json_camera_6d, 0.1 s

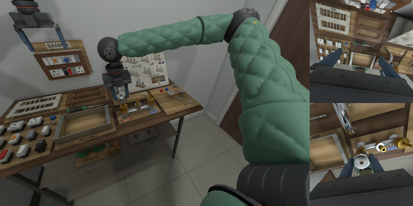R -162 -30 543, 0 78 62, 91 -25 32, 47. L -471 -248 499, 0 78 62, 92 -24 31, 110. Base. Head -23 38. Camera 1294, 1 -78 -62
{"right": {"position": [-0.162, -0.030, 0.543], "rotation": [-0.405, -0.568, 0.717, 0.914, -0.253, 0.316], "gripper": 0.047}, "left": {"position": [-0.471, -0.248, 0.499], "rotation": [-0.391, -0.572, 0.721, 0.920, -0.239, 0.309], "gripper": 0.110}, "base": [0.000, 0.000, 0.000], "head": [-0.401, 0.663]}

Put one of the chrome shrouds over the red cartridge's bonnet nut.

{"right": {"position": [-0.163, -0.021, 0.549], "rotation": [-0.406, -0.568, 0.716, 0.914, -0.251, 0.319], "gripper": 0.042}, "left": {"position": [-0.470, -0.248, 0.499], "rotation": [-0.391, -0.573, 0.720, 0.920, -0.239, 0.310], "gripper": 0.110}, "base": [0.000, 0.000, 0.001], "head": [-0.401, 0.663]}
